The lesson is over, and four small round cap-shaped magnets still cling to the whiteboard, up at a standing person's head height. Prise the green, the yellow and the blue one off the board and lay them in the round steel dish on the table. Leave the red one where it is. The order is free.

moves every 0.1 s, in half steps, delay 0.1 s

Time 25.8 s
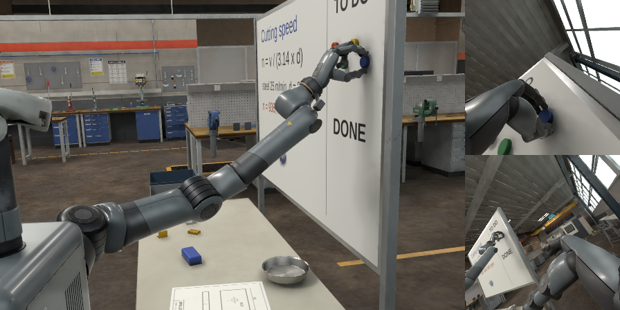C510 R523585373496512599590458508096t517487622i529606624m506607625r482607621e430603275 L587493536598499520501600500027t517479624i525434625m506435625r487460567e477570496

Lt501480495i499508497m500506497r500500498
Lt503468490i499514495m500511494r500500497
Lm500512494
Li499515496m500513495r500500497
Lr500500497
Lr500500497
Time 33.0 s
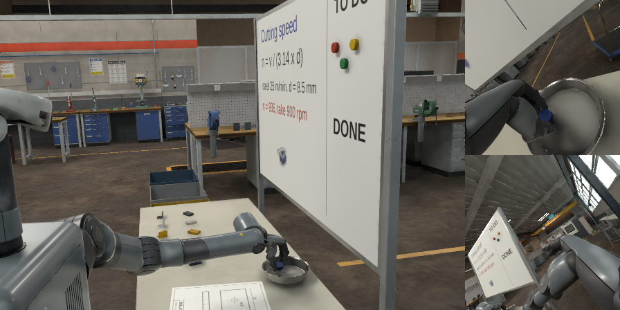C510 R523585373496512599590458508096t517487622i529606624m506607625r482607621e430603275 L533658586512598513433517428022t517475623i525435625m506437624r486457557e436613513

L500510500
L500510500
L500500500
hold
hold
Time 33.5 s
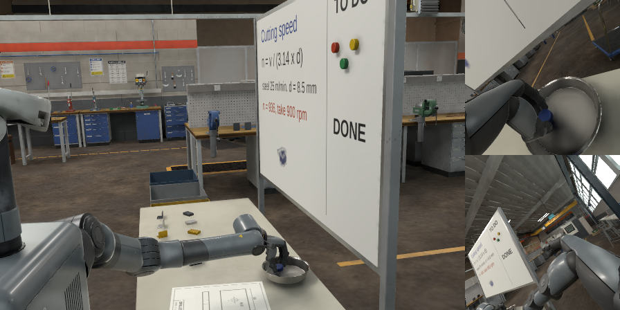C510 R523585373496512599590458508096t517487622i529606624m506607625r482607621e430603275 L533659586512598513433517428022t517475623i525435625m506436624r486457557e436613512

hold
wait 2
Lt503478493i499512496m500510496
Lt500498500i500501500m500501500
Lt500501500i500499500m500499500
Lt500501500i500499500m500499500
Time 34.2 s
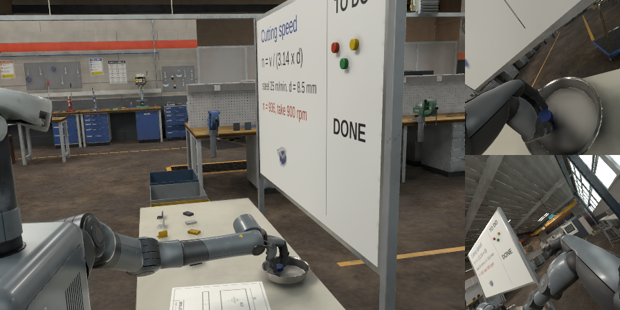C510 R523585373496512599590458508096t517487622i529606624m506607625r482607621e430603275 L533659586512598513433517428024t517476623i525435625m506436625r486457557e436613512

Lt500501500i500498500m500498500
Lt500502500i500498500
Lt500505500i501494500m500493500r500501503
Lm500492499r500502506
Li500497500m500495500r500503507
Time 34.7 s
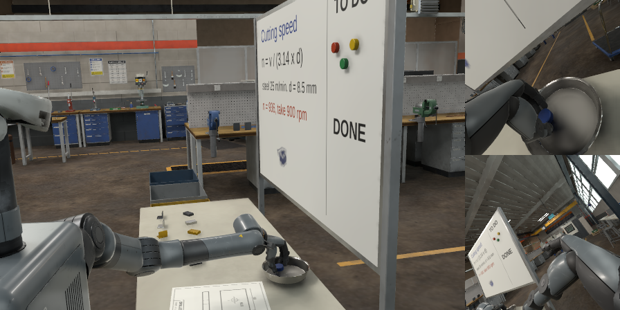C510 R523585373496512599590458508096t517487622i529606624m506607625r482607621e430603275 L533659586512598513433517428030t517478623i526430625m506432625r486457557e436613512

Lm500499500r500501505
Lr500500504
hold
L500498500r500500502
L500496500
L500494500
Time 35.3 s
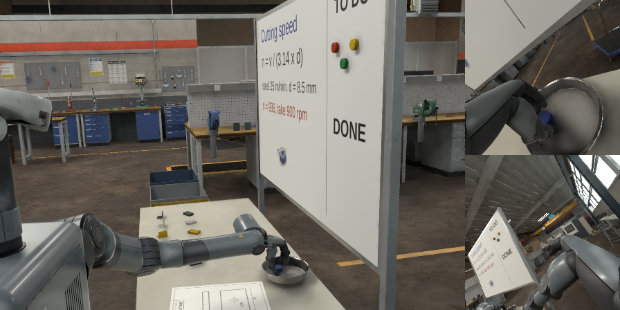C510 R523585373496512599590458508096t517487622i529606624m506607625r482607621e430603275 L533659586512599512433517428037t517481623i526427625m506427625r487460566e436613512

Lt500498500
hold
hold
L500490500t500505500i501494500m500495500
L500480500t500505500
